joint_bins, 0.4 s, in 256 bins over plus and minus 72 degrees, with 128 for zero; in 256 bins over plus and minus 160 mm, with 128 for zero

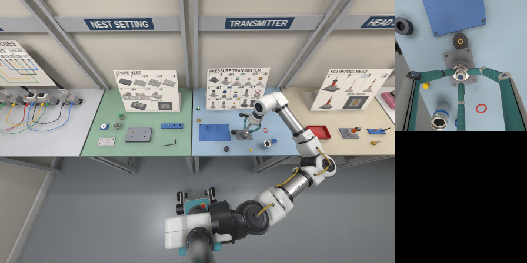R joints 88 70 -71 95 -93 102 -107, 518 -391 924, 0 -1 -100, 65 -76 1, 31, tips 0 -21 199, 19 11 200, -19 11 200. Torso joints 272. Base. Camera 130 -17 1776, 44 -5 -90, -11 -99 -1

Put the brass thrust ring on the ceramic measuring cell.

129 128 129 129 128 128 129 51 128 128 128 128 128 128 128 128 128 128 128 128 128
